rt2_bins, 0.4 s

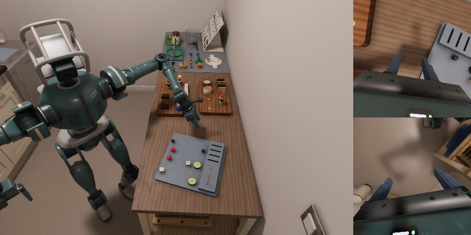R 333 -417 233, 0 0 -100, 0 100 0, 110. L 410 498 83, 38 32 -87, 64 -77 0, 52. Base. Camera 976 -233 1011, -51 50 -70, 70 72 0

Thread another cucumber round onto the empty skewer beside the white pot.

0 128 128 128 128 128 128 0 179 71 128 127 127 122 135 128 128 128
